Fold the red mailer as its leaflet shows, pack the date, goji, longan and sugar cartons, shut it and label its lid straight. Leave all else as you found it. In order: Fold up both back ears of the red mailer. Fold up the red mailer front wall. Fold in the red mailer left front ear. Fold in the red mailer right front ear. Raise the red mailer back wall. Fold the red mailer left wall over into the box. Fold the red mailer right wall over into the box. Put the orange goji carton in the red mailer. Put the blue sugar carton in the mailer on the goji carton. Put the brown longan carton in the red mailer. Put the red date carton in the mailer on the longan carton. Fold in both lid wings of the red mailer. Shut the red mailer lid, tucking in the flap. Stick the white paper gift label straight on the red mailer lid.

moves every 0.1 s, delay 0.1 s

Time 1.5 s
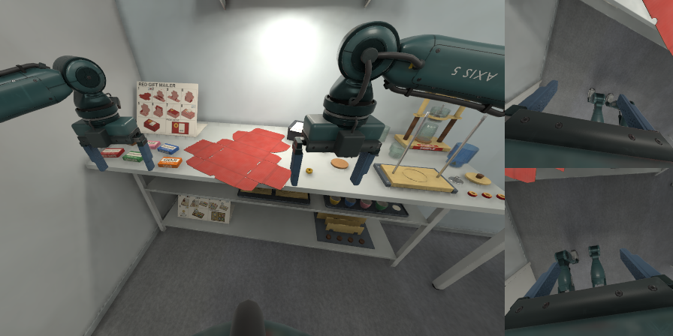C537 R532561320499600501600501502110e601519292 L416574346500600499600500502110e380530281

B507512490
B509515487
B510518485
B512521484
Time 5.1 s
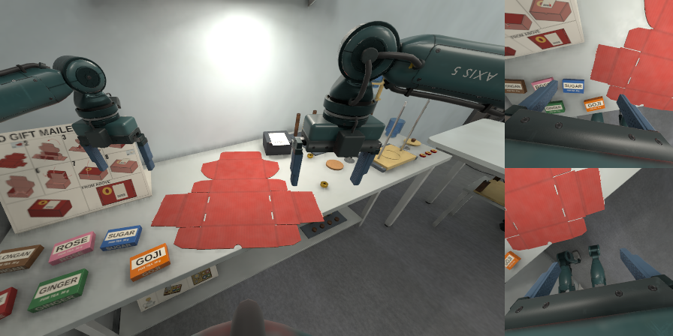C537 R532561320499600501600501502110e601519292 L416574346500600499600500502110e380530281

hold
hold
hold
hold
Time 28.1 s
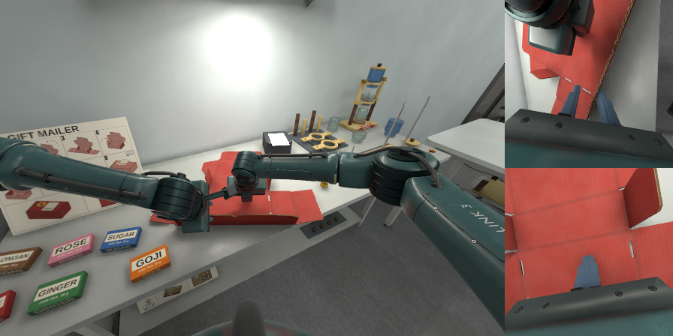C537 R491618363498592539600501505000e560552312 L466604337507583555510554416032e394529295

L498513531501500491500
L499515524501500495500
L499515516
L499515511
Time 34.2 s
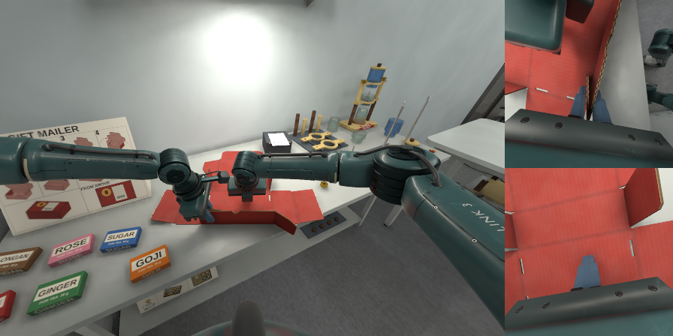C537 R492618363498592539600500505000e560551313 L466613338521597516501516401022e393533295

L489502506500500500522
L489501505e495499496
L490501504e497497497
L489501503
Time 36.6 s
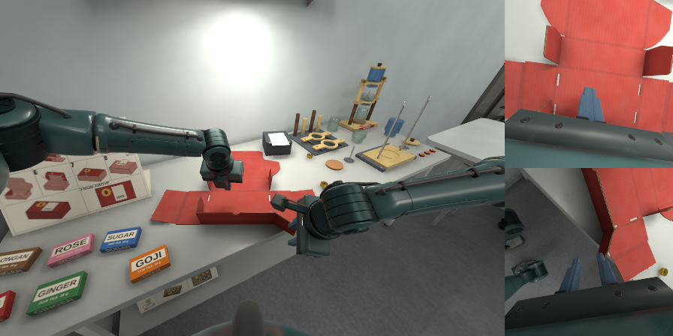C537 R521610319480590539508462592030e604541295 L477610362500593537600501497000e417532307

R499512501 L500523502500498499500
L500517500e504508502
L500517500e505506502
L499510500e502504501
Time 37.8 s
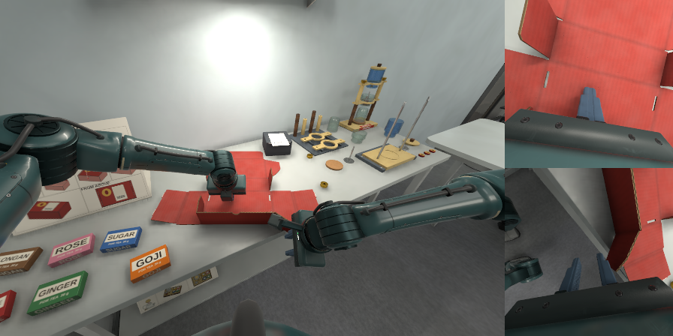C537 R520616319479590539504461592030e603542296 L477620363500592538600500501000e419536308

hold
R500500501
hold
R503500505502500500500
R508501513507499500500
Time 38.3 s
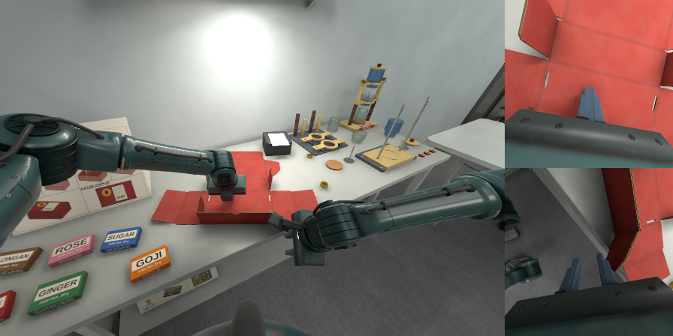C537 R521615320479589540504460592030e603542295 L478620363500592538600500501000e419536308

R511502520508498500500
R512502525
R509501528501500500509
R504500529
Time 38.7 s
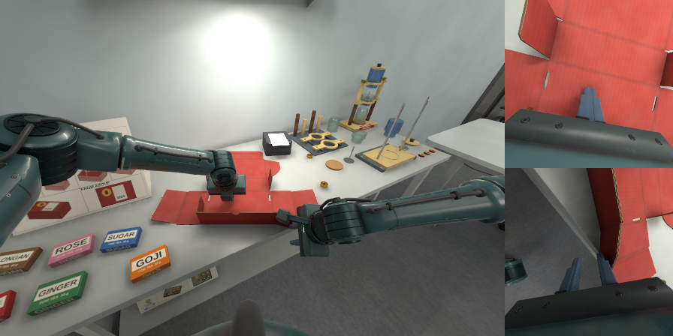C537 R525616330478586546502453588036e607542293 L477620363500592538600500501000e419536308

R496499527499500500513
R488499525497500500500
R482498521494499500504e478491517
R477496516490498499500
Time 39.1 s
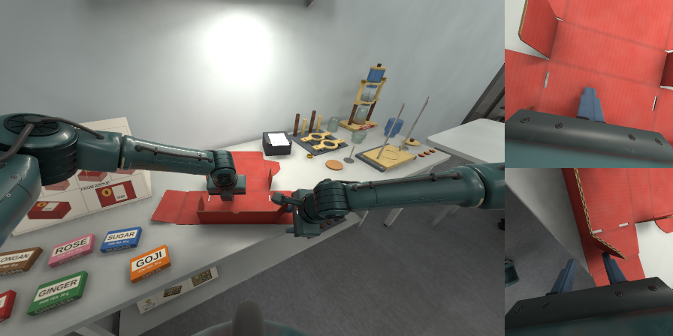C537 R522616340478588543502456590051e603541296 L477620363500592538600500501000e419536308

R474494510488498499496
R472494504487497499500
R474494499489497499490
R479495496495499500500
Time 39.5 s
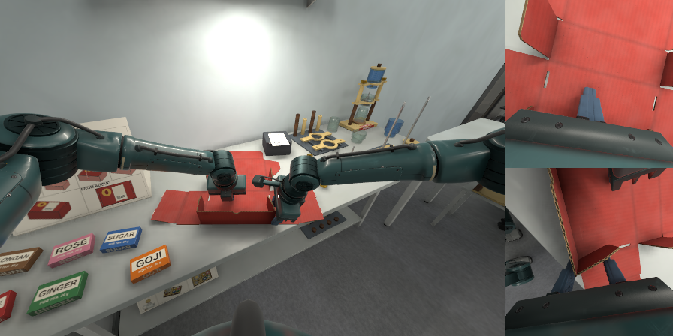C537 R511613343479594525498474596044e591537303 L477620363500592538600500501000e419536308

R484497495499500501484
R488500494
R491500495500500500490
R495501496500500500490
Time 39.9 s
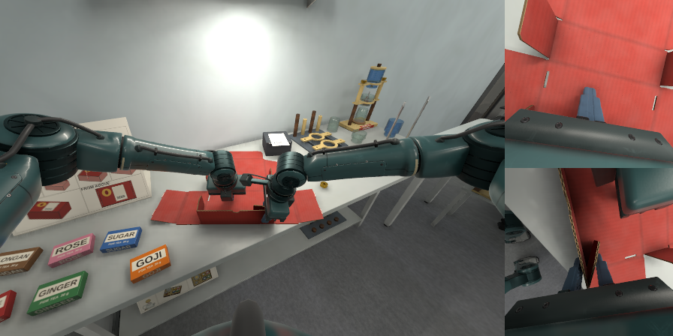C537 R504612340479595522497476597019e585537307 L477620363500592538600500501000e419536308

R498501498501500500481
hold
hold
hold
R501500504500500501528
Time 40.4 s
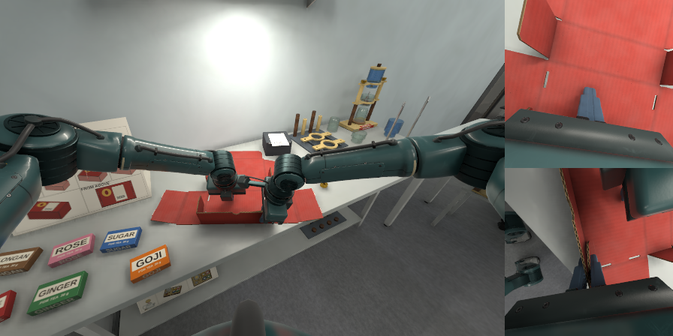C537 R504612338479595523498476597008e584537307 L477620364500592539600500501000e419536308

R505500507
R509501508501499500530
R510502507e506497497
R510502505500500500516
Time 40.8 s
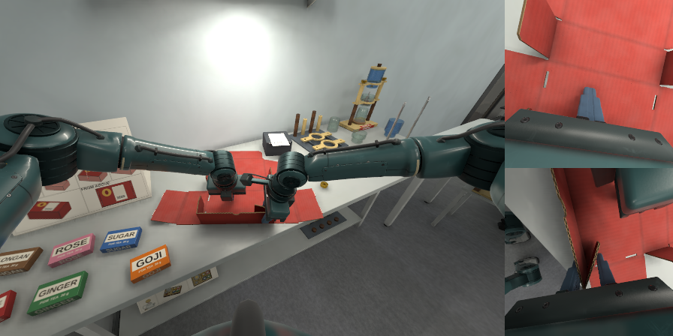C537 R506611340478595523498476597032e586537306 L477620363500592539600500501000e419536308

R510501505
R510500504
R510501503
R511501502
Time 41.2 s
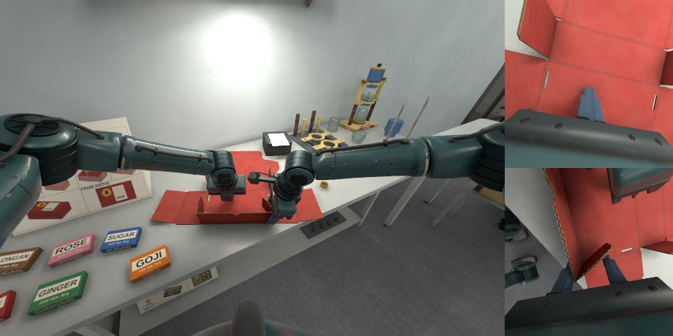C537 R510612342478595523498476597048e590537304 L477620363500592539600500501000e419536308

R511501501
R511501501500500500503
R511501502
R511488503499500500495
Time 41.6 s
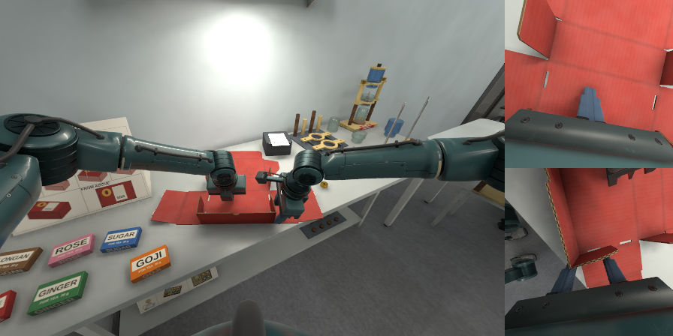C537 R515612343478595524498475597051e594537302 L477620363500592539600500501000e419536308

R511466506
R508459514499509501500e504478494
R503469522497524502500
R498483529495535503500
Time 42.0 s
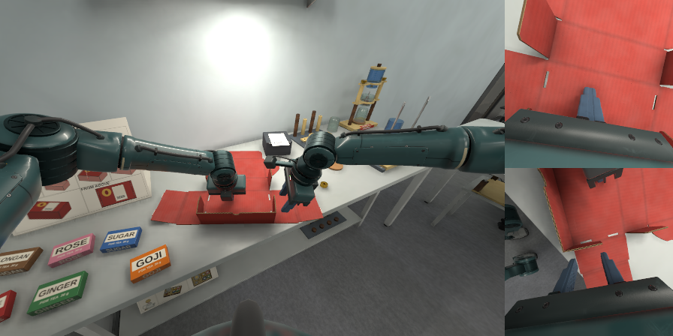C537 R519598347479595524508477597044e595530300 L477620364500592539600500501000e419536308

R495493534495539504500
R494498535496540505500
R494499535496540505500e470498514
R493500536495539504500e466500514
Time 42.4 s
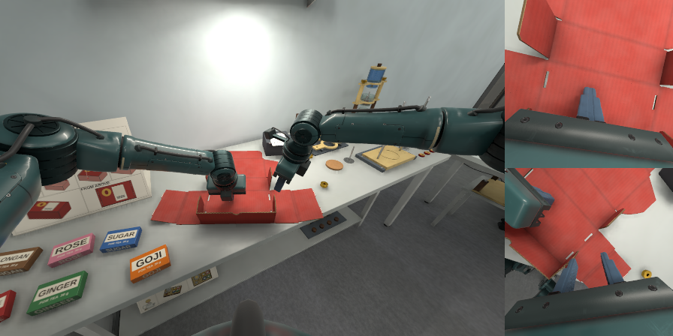C537 R518595359487595527556485582044e587529304 L477620363500592539600500501000e419536308

R493500536496539504500e465504513
R493502536496539505500e462505512
R493504536496539505500
R493513534497532503500
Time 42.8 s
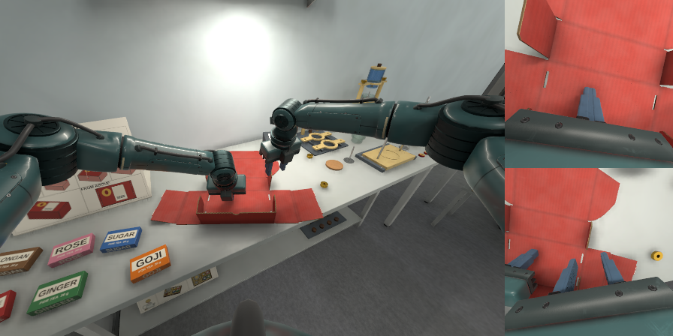C537 R514595376496597524596497529044e566532311 L477620363500592539600500501000e419536308

R493526533498520502500
R496527526499510501500
R499515513
hold
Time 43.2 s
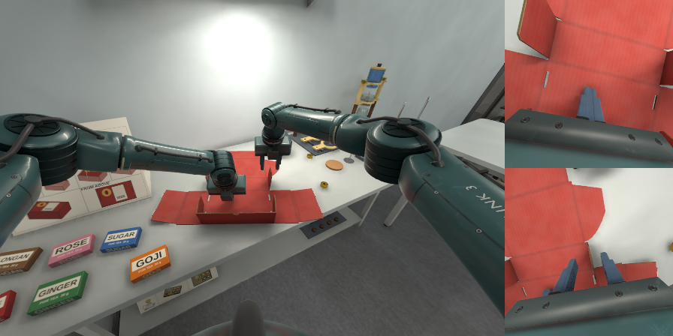C537 R512604388500598520600500502044e551541313 L477620363500592538600500501000e419536308

hold
R500501501
R500505502500500500493
R500512503 L500512499
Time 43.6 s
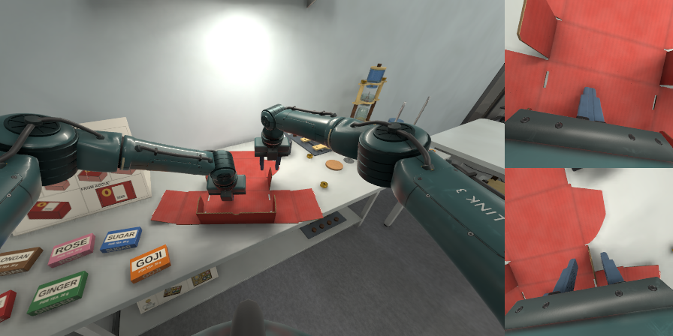C537 R512604388500598521600500502043e551541313 L477620363500592539600500501000e419536308

R499517504500500500493 L500514499
R499518504500500500493 L499515499
R499514504500500500493 L499516498
R500508503500500500493
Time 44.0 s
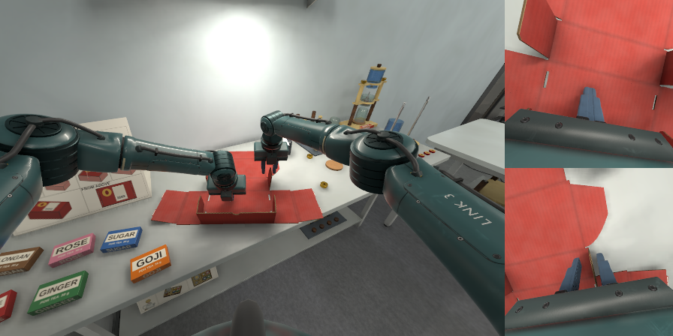C537 R512610389500598521600500502030e548545313 L477620364500592539600500501000e419536309

R500503502500500500493
R500502501500500500493
R500502501500500500493
R500501501500500500494
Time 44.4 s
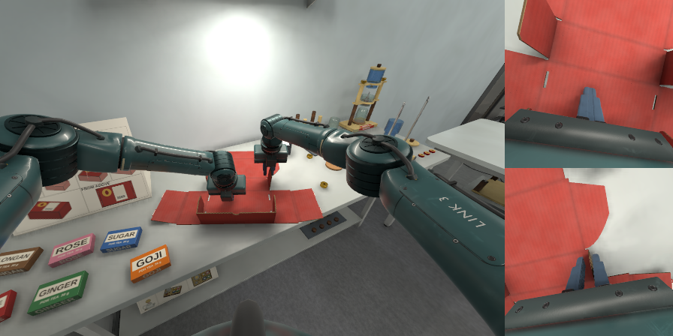C537 R512611390499598522600500502012e548546313 L477620364500592539600500501000e419536309

R500501502499500500496
R500502502499500500497
R499502501500500500497
hold
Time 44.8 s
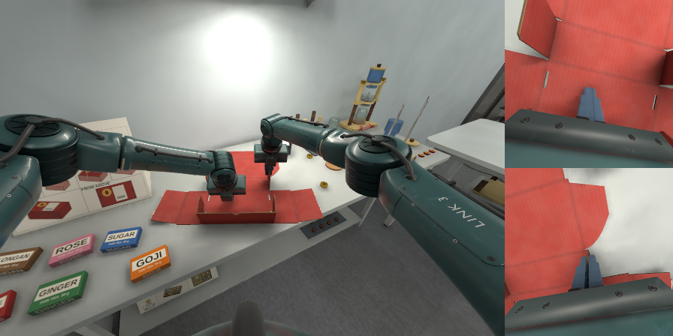C537 R512611390500598521600500502003e547546313 L477620364500592539600500501000e419536309

hold
hold
R500499497
R500492491
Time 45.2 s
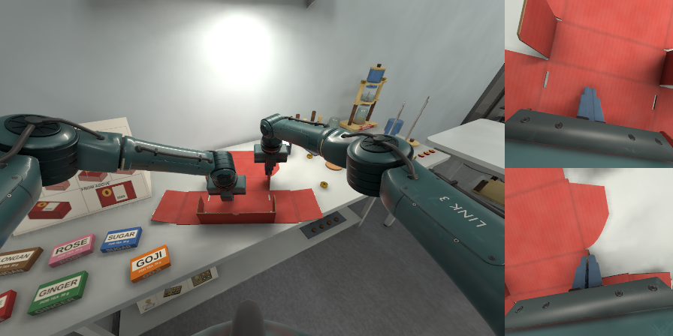C537 R512611389500597523600500502002e549546313 L477620364500592539600500501000e419536308

R500487483
R499485479e524481499 L499516499
R499488477e522482498
R499490475e520483498
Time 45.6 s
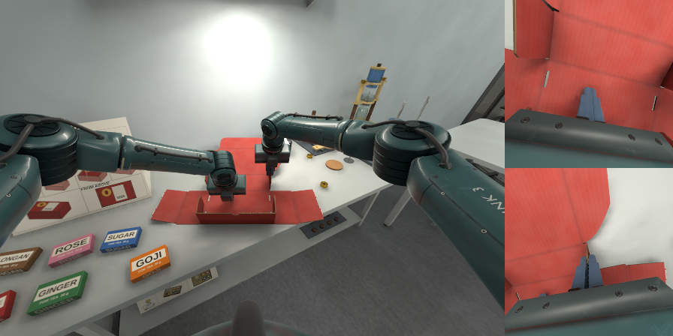C537 R512607383500597524600500500003e557540313 L478620363500592538600500501000e419536308

R498494473e519487497
R498498473e518490496
R498502476503498500500e519488495
R498505481513498500500e521487494
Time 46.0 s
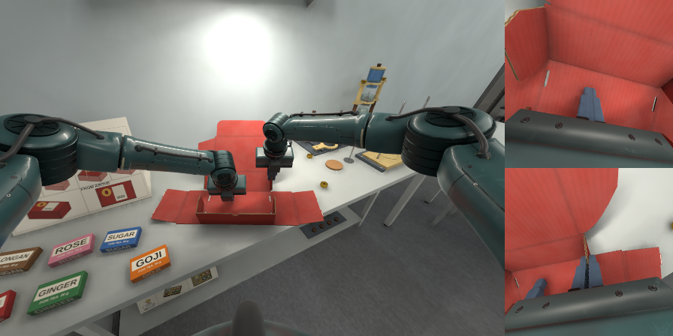C537 R513604373500596528600500500003e569533311 L478620363500592538600500501000e419536308

R498507484519498500500
R499509485520498500500
R499512486519499500500
R499515486517499500500
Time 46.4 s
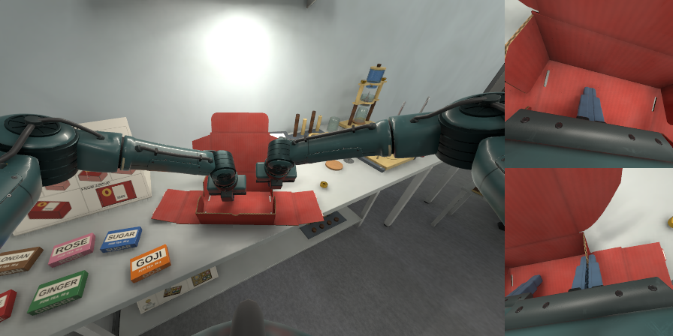C537 R512605368499583555600500501002e575529310 L478620363500592538600499501000e419536309

R499515489512498500500
R499512494
R498509498498499500500
R498508499
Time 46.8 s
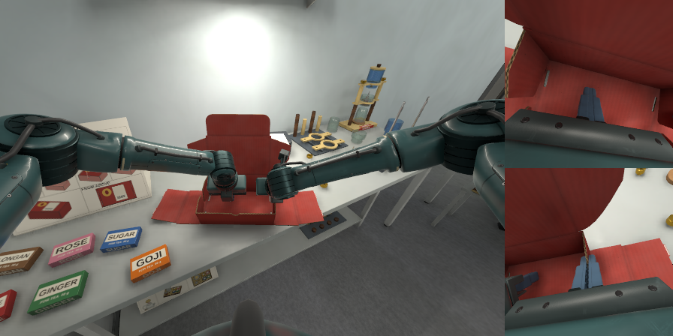C537 R512607365499573569600500501002e576532310 L478620363500592538600499501000e419536309

hold
R499508499498499500500 L497510500
R499509498501499500500 L496488494
R499509498503499500500 L492463489e484475492
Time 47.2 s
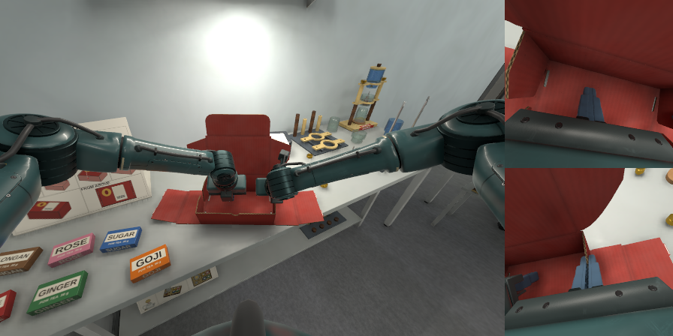C537 R512607364499571570600500501002e576532309 L477618361500593537600500501000e418535307

L485447489499500498500e474468486
R500507499499499500500 L474452490498501496500e464473480
L459470495497501494500
L447484499497501493500
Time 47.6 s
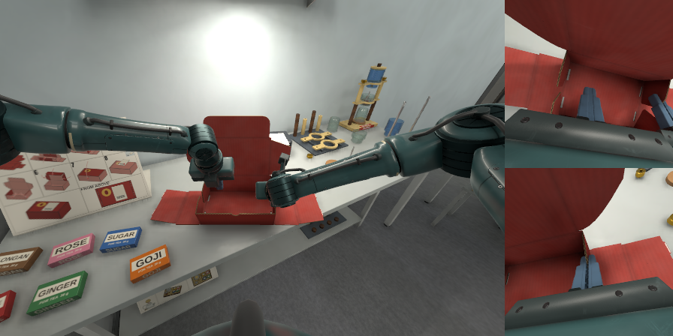C537 R512608364499569572600500502002e576533309 L469600358504593536600496500000e408525302

L441492501497501493500
L440494502497501493500e457507467
L440498503496501493500
L441504504496501493500
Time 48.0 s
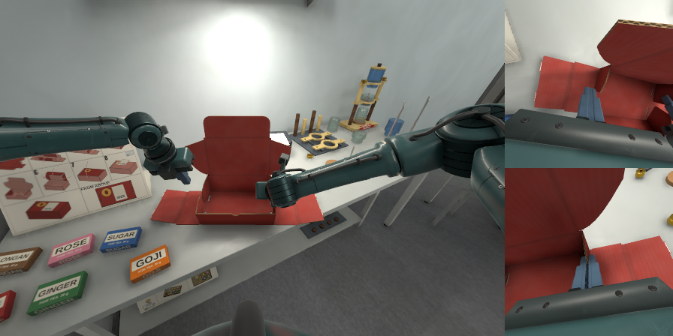C537 R512608364499569572600500502002e577533309 L443596358515594532599485500000e387527289

L443514505497501493500
L449524506497501493500
L462538507498501495500e494518495
L476544507499500498500
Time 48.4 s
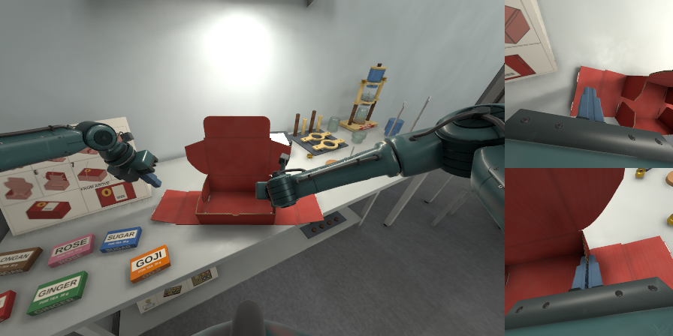C537 R512608364499569572600500502002e577533309 L420603360526593527596474500000e377535278

L489529504
L497510502500500500500
hold
hold
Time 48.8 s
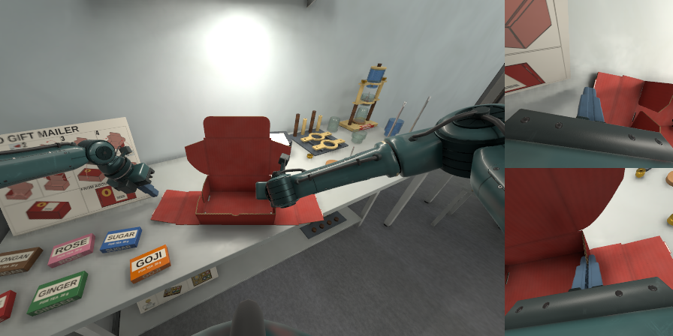C537 R512608364499569572600500502002e577533309 L415614361527593526596472500000e377540279

hold
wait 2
L501501501
hold
hold
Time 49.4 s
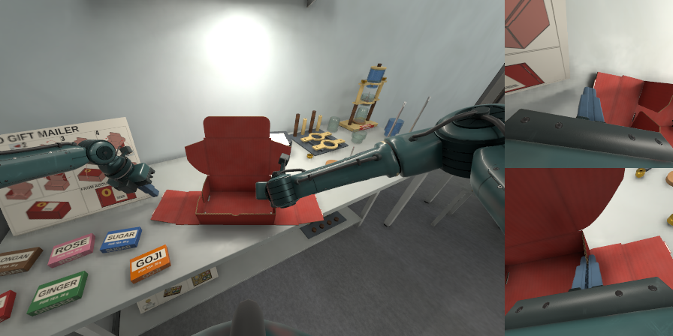C537 R512608364499569572600500502002e576533309 L415613361527593526596473500000e377540279

L500503500
L499512499
L501519498500499499500
L511514499500499492500
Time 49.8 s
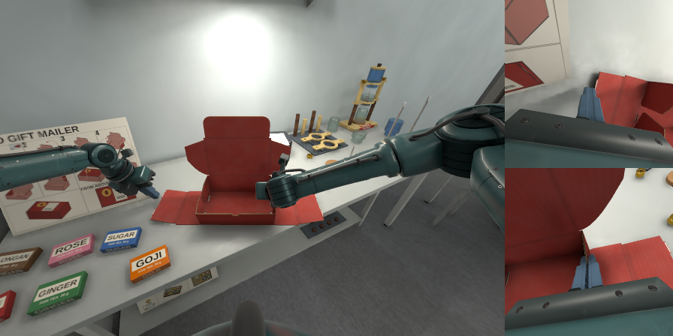C537 R512608364499569572600500502002e576533309 L415617361527593526596472500000e377541280

L523505500500500485500
L530500500500501483500
L535499501500501483500
L534500501500501484500
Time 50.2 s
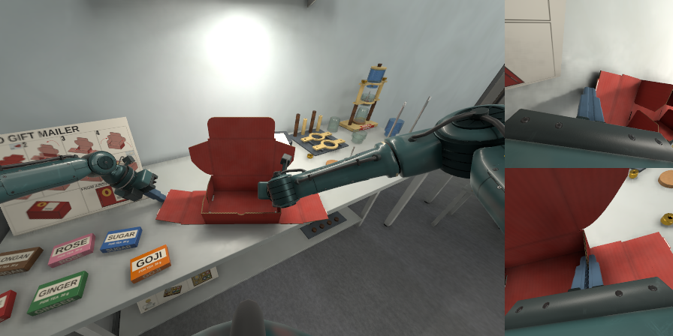C537 R516609364504569572600498496005e576533309 L423618361545585527588453502000e376547278

L532501500500502487500e504508504
L527500499500503490500
L512498500500502494500
L504493500500501496500
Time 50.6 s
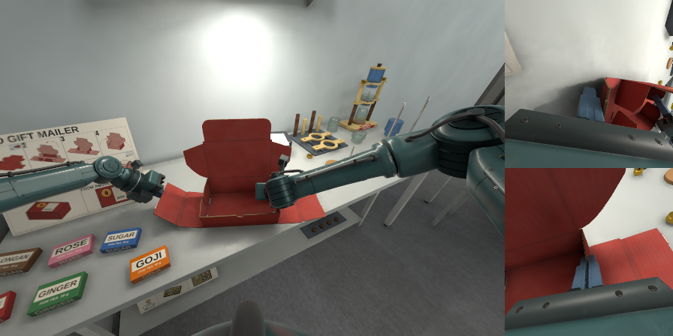C537 R512610363500570572600499500002e576534309 L431619360556578527581441501000e377550279

L501491500500500497510
L501487500500500497509
L502484501500500497524
L504481501500500497500
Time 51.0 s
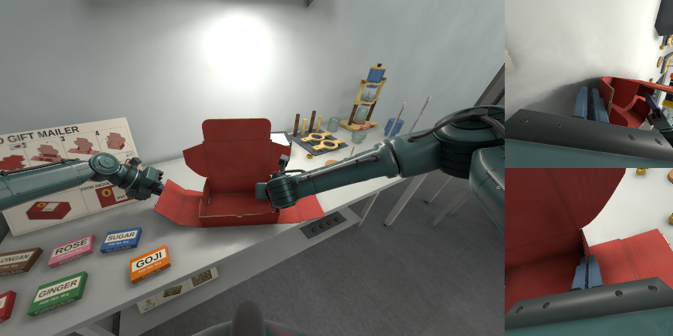C537 R512610363498570572600500502002e576534309 L432614360560575526578438500008e376550278

L507478500500500496535
L511476500500500495500
L516477500500500493536
L522482500500500490500e501499502
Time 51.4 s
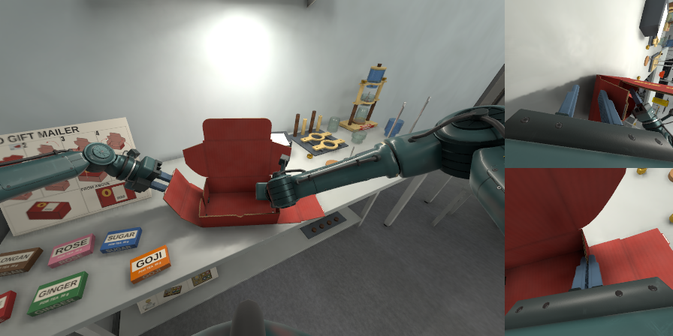C537 R512610363498570571600501502002e577534309 L436604361565571526574433501041e376548277

L527488500500500489524
L531493500500500492500
L532498500500500497505
L532504500502497501500
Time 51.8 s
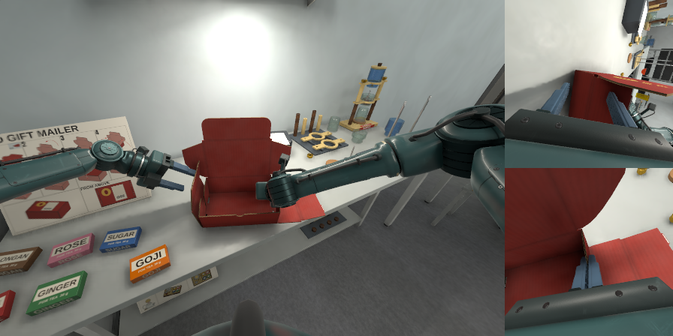C537 R512609363498570572600500502002e577533309 L450599361573562527565424501068e378548280

L529508501505495504495
L521510500506494510500e507482511
L513511500505495515497e512470514
L509510500505496517500
